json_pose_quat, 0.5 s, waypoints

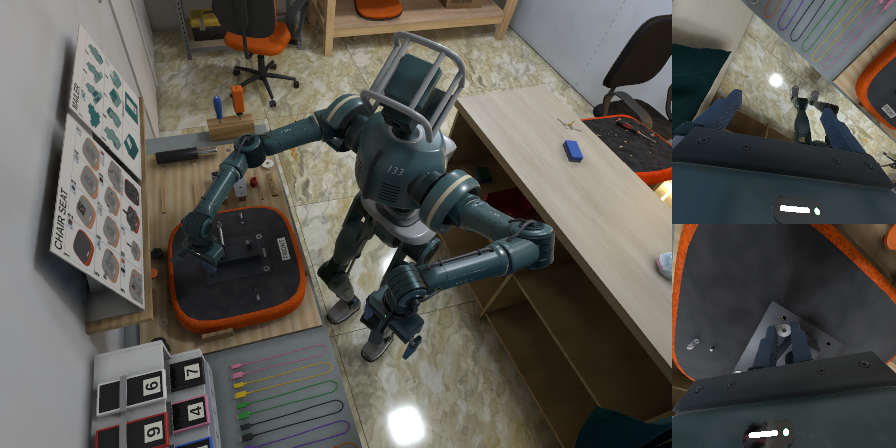R 609 -186 139, 0 -1 -100, 35 -94 1, 19. L 449 366 385, 0 0 -100, 0 -100 0, 110. Base. Camera 850 553 1277, -45 -43 -78, -75 66 7
{"right": {"position": [0.609, -0.186, 0.139], "rotation": [0.003, 0.984, 0.176, 0.000], "gripper": 0.019}, "left": {"position": [0.449, 0.366, 0.385], "rotation": [0.000, -1.000, 0.001, 0.000], "gripper": 0.110}, "base": [0.000, 0.000, 0.000]}

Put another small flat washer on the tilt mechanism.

{"right": {"position": [0.609, -0.187, 0.126], "rotation": [-0.001, 0.985, 0.175, 0.002], "gripper": 0.015}}
